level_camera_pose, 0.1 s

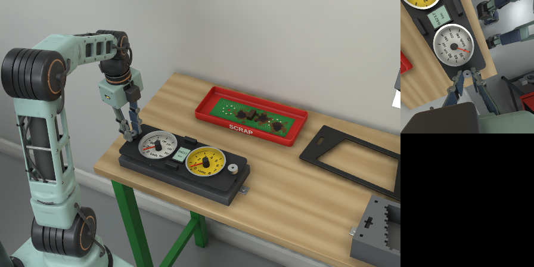R -285 1106 1143, 0 100 -1, -63 0 -78, 22. Base. Camera 1163, -6 70 71, 100 9 0
R429777536500600499437500422022 B500500500

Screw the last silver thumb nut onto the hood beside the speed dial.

R429776536500600499436500423036
